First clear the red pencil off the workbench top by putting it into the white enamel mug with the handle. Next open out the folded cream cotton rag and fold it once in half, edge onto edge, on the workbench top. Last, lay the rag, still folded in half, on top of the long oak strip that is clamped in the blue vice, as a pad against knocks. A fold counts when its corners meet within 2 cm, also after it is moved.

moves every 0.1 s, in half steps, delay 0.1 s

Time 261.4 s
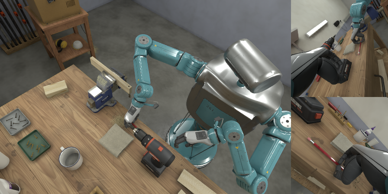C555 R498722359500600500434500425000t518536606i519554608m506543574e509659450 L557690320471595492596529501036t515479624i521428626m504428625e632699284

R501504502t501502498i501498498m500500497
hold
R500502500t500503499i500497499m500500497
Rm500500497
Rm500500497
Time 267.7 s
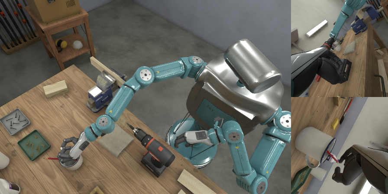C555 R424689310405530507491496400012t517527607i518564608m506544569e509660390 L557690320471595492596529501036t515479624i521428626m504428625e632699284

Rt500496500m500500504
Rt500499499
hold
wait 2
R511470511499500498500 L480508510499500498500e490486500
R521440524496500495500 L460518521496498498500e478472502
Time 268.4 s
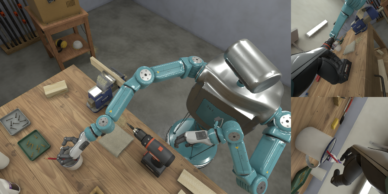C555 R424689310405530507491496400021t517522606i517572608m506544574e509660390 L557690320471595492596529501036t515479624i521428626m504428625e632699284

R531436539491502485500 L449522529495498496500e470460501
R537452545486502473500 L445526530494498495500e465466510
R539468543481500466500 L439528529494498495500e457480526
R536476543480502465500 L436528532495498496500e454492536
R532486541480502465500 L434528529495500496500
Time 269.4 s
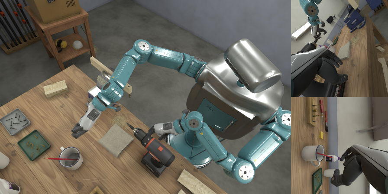C555 R441674330430571495482475405021t517522606i517572608m506544574e505646422 L526703333478596484598522499036t515479624i521428626m504428625e613686295

R531490539480502465500 L431526506503508498500e472452522
R531488539480500465500 L435524507503508498500e472456529
R531490539483500465500 L444520506502506499500e475466532
R529490541481502466500 L450520504503506500500e476472531
R531492539480502465500 L457520503e479482532
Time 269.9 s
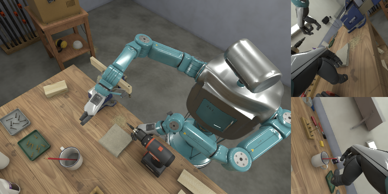C555 R450672339456588481472467410021t517522606i517572608m506544574e506648435 L509710335480597487598519494036t515479624i521428626m504428625e605675302

R528492539481502466500 L462518504500504500500e483496533
R525492536484502469500 L470518503500502500500e485504532
R523492530486500473500 L476518501
R513496517492500483500 L484510499
R505500506
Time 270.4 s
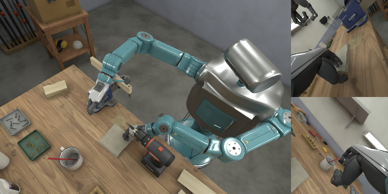C555 R459670348481593467460462416021t517522606i517572608m506544574e508652446 L500715335481597488598519491036t515479624i521428626m504428625e600673310

hold
R500500500500500500500
hold
L497502500500500503500
L491502502501500507500
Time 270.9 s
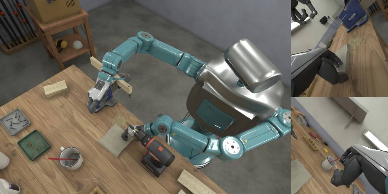C555 R459670349484593466459462417021t517522606i517572608m506544574e509653447 L499715335480597488598519491036t515479624i521428626m504428625e600673311

L487504503502500509500
L487502503502500509500
L486502501501500507500
L487502500t500499500
L488500501
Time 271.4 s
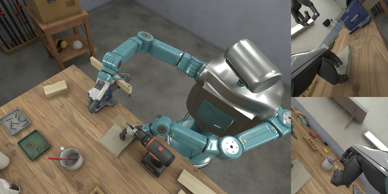C555 R459670349483593466459462417021t517522606i517572608m506544574e509653447 L496715336474596488596526491037t515479624i521428626m504428625e600675312

L488498501
L490498500
hold
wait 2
L503502500502500499500t500495500i500506500m500505500
L504502499504502495500
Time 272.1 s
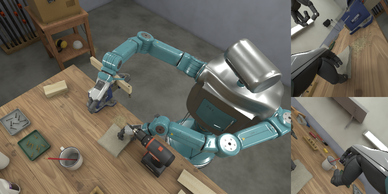C555 R459670349483593466459462417021t517522606i517572608m506544574e509653447 L494715336473596488596526491036t515478624i521428626m504428625e598674315

L506502498504502492500i500506500m500505500
L506502498505500494500t500496500i500506500m500505500
L507502499502500496500i500506500m500505500
L507502499t500496500i500506500m500505500
L507502499t500496500i500507500m500505500
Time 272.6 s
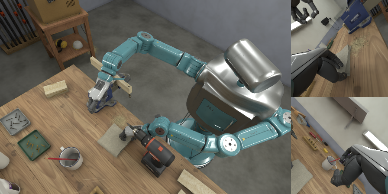C555 R459670349483593466459462417021t517522606i517572608m506544574e509653447 L495716336478597492597521491021t515472624i521437626m504436625e599674314

Lt500496500i500507500m500505500
L504502499t500496500i500507499m500505500
L506500501t500496500i500507499m500505500
L507500499t500496500i500506499m500505500
L506500498t500496500i500505499m500505500
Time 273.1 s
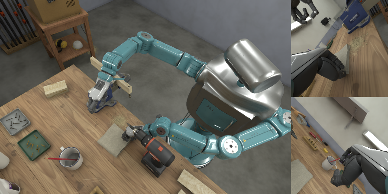C555 R459670349483593466459462417021t517522606i517572608m506544574e509653447 L497716336478597491597521491006t515466624i521447625m504443625e599675312

Lt500495500i500504499m500505500
Lt500495500m500505500
Lt500495500m500506500
Lt500494500
Lt500493499
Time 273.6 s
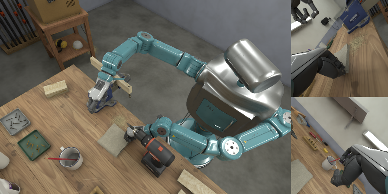C555 R459670349483593466459462417021t517522606i517572608m506544574e509653447 L498716335478597491597521491000t515462625i521451625m504451626e600675311

Lt500492499
Li499502500m500502499
Lt501489496i499506498m500504498
Lt502483493i498511495m500505496
L501492502501500504500t502482492i499512495m501506496
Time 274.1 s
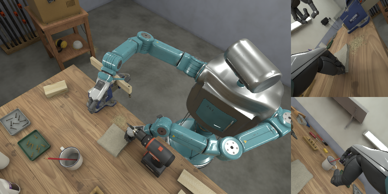C555 R459670349483593466459462417021t517522606i517572608m506544574e509653447 L498716335478597491597521491000t515459626i521450626m504453626e600675311

L504476502499500511500
L507464499498498517500
L507460499496498518500
L504468499498500514500e510490477
R500500500 L501484502t500497499i498501499m499497500
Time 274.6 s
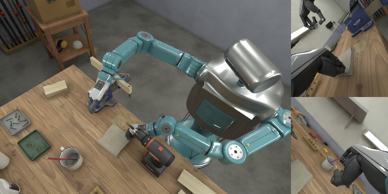C555 R459670349483593466459462417021t517522606i517572608m506544574e509653447 L498709335468594490595531492000t515457624i523451625m505454625e602674306

L500496500500500503500t500500501i498499500m499496500
Lt501494498i498503498m500499499
Lt501491497i498506498
Lt501496499i499503499m500501500
hold
Lt500497499i500503499m500500499
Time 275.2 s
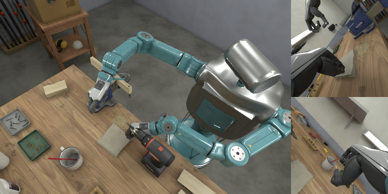C555 R459670349483593466459462417021t517522606i517572608m506544574e509653447 L498707336465593489593534491000t515458625i521448626m504451625e603673305

Lt500498499i500502499m500500499
hold
Lt501497498i500503499
Lt501496498m500501500
hold
L499510498502500496500t500500499i500500499m500497501
L496524498505502494500t500509501i500491501m500490501
L496532498505502494500t500516500i501484500m500481502
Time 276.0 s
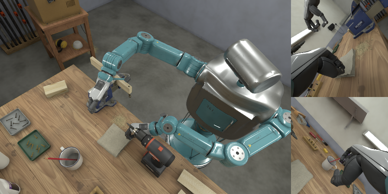C555 R459670349483593466459462417021t517522606i517572608m506544574e509653447 L498709335467594490594533492000t514458624i522448625m504449625e603673305

L497534500t500516500i500485500m500486500
L493526501t500510500m500491499
L487514500i499497500m500497499
L484506502i499499500
L484502502
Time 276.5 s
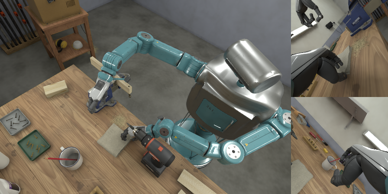C555 R459670349483593466459462417021t517522606i517572608m506544574e509653447 L496715335468595492595531491028t515475624i522432626m504432625e602677308

L486498501
L487496503
L488498501
L490498500
L493498501
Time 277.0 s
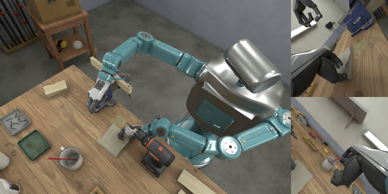C555 R459670349483593466459462417021t517522606i517572608m506544574e509653447 L493715336468595492595531491029t515475624i521432626m504432625e599676312

hold
hold
hold
L499500498t501495500i500505500m500504500
L497500500i500506500m500505500
L496502501t500495500i500506500m500505500
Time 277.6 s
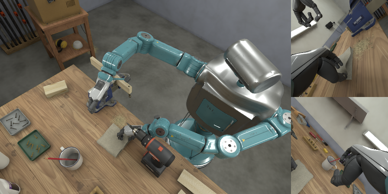C555 R459670349483593466459462417021t517522606i517572608m506544574e509653447 L492714336468595492595531491024t515473624i521434626m504434625e599676314

L496502501t500499500i500501500m501500500
L497502500t500494498i500505498m500502499
L497502500t501488497i500508498m500504499
Lt501485496i500510497m500505499
Lm500504499
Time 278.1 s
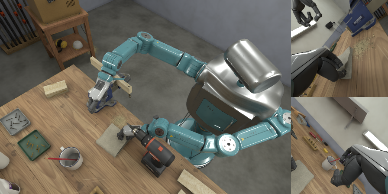C555 R459670349483593466459462417021t517522606i517572608m506544574e509653447 L491715336468595492595531491007t516463622i521443624m504439624e598676315

Li499505498m500503499
Lt500497500i499503500
Lt500500501i500501500m500500501
Lt500502501i500501500
Li500501500m500500501
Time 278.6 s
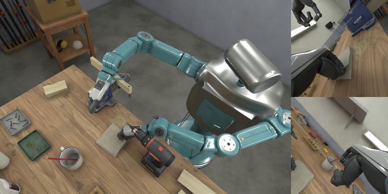C555 R459670349483593466459462417021t517522606i517572608m506544574e509653447 L491715336468595492595531491002t515460623i521445624m504442624e598676315

Lt500502500
Lt500502501i500500501
Lt500502501i500499501
hold
hold
Li500501500
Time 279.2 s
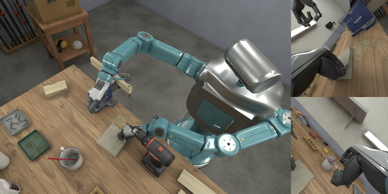C555 R459670349483593466459462417021t517522606i517572608m506544574e509653447 L491715336468595492595531491006t515464624i521444625m504442625e598676315

Lt501495499i500504499m500502500
Lt501490497i500507497m500504499
Lt501486495i500509496m500505498
Lt501487495m500504498
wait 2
L506488501500500503500
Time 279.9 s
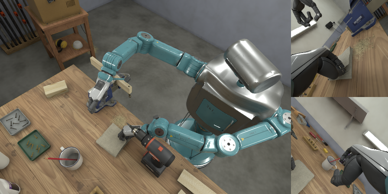C555 R459670349483593466459462417021t517522606i517572608m506544574e509653447 L491715336468595492595531491000t516460623i522446625m504445624e598676315

L513478500499500506500
L516472498498498507500
L516472501498498507500
L514472502498498507500e509484475
L514474499e508484478
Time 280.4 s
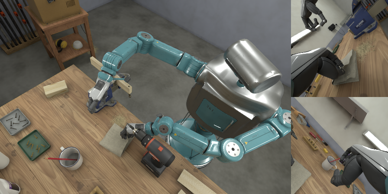C555 R459670349483593466459462417021t517522606i517572608m506544574e509653447 L494709336464593491593536492000t516460623i522446625m504446624e601675310

L510484500498500501500
hold
hold
hold
hold
L525478509502496503500
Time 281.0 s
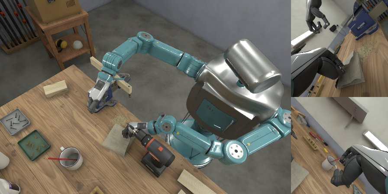C555 R459670349483593466459462417021t517522606i517572608m506544574e509653447 L496706336462592490593537492000t516460623i522446625m504446624e602673307

L553454517505490509500e524472456
L573434519507486512500e531458445
L577426521509484511500e530444454
L575420518510480513500e526442465
L571410513511478514500e528426474
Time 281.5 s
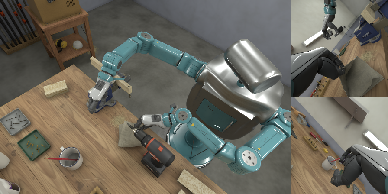C555 R459670349484593466459462417021t517522606i517572608m506544574e509653447 L510692340455589490589545504000t516460623i522446625m504446624e607666297

L569406510512476516500e526408488
L563402507513476517500e529400495
L556402500513474517500e530410499
L548398490515472519500e524430504
L541394484515472519500e521446507
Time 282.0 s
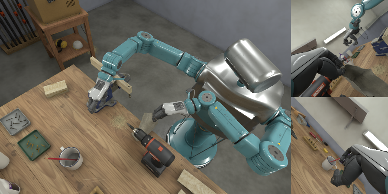C555 R459670349484593466459462417021t517522606i517572608m506544574e509653447 L526666342444582489577557528000t516460623i522446625m504446624e615644294

L534394479513472520500t501489496e521452507
L532394475513470520500
L529394475513470520500
L529394475516472521500
L528394474514472522500e516458518
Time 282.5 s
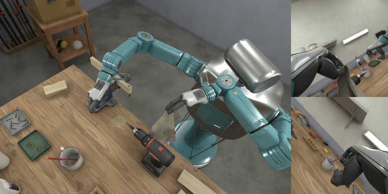C555 R459670349483593466459462417021t517522606i517572608m506544574e509653447 L535638336433572483555564553000t515459623i522446625m504446624e620631296

L525398470513472520500e527442525
L522400470513472520500e530438529
L517406467513472520500e535440531
L515412463513474520500e532448531
L512416460513474520500e522460528
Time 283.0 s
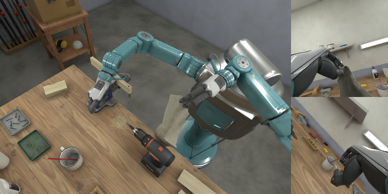C555 R459670349483593466459462417021t517522606i517572608m506544574e509653447 L540611327426562474527563572000t515459623i522446625m504446624e626618302

L511416459512474519500e511472527
L508418458512474519500e503478530
L508422458512476519500e503480533
L508428461511478517500e509472541
L507434467509480515500e514468545
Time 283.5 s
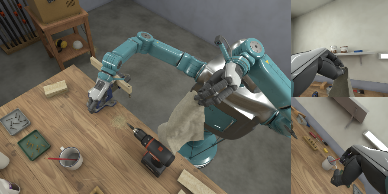C555 R459670349483593466459463417021t517522606i517572608m506544574e509653447 L543590316423553464500556583000t515459623i522446625m504446624e630610310

L507458482506488511500e509478531
hold
L499500498
L499500498
hold
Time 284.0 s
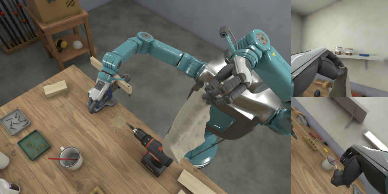C555 R459670349484593466459463417021t517522606i517572608m506544574e509653447 L544582312423550460490553584000t515459623i522446625m504446624e632606316

hold
hold
Rt500499502i500502503m500500502
Rt501494509i500509511m499501514
Rt501482516i501522516m498515536
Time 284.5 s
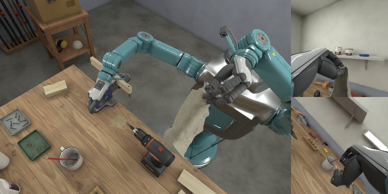C555 R459670349483593466459462417022t517521608i516573610m506543575e509653447 L544582312423550460490553584000t515459623i522446625m504446624e632606316

Rt501472515i503528512m498547547
Rt499474507i505521504m499558534
Rm500546513
Rt498493498i502503499
Rm500508499
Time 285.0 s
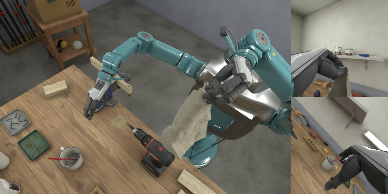C555 R459670349483593466459462417096t517490624i521601626m504602626e509653447 L544582312423550460490553584000t515459623i522446625m504446624e632606316

hold
Ri500503499
hold
hold
hold
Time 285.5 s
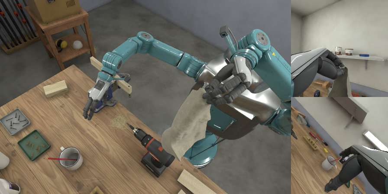C555 R459670349483593466459462417096t516488623i521605624m504606625e509653447 L544582312423550460490553584000t515459623i522446625m504446624e632606316

hold
hold
hold
hold
hold
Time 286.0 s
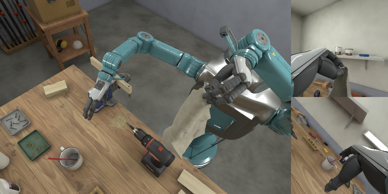C555 R459670349483593466459462417096t515488623i521606624m504606625e509653447 L544582312423550460490553584000t515459623i522446625m504446624e632606316

hold
hold
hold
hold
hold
